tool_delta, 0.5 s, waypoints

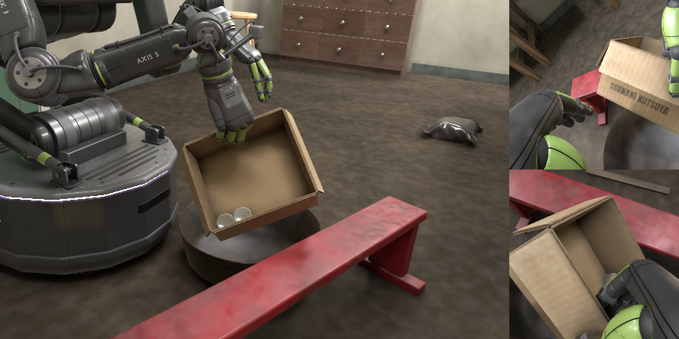R -22 297 892, -7 76 65, 58 56 -60, 12, tips 16 25 125, 21 54 127, 3 51 125, -12 49 121, -26 48 108. L -19 247 1026, 0 100 0, -91 0 41, 96, tips 15 12 123, 21 -106 124, 4 -106 125, -13 -107 122, -28 -104 102. Camera 690, 3 39 92, 100 -6 0

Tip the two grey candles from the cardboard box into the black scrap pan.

R505493534520537504488t499537485i498475488m501491496r501496498l499501500 L501500500500500500500
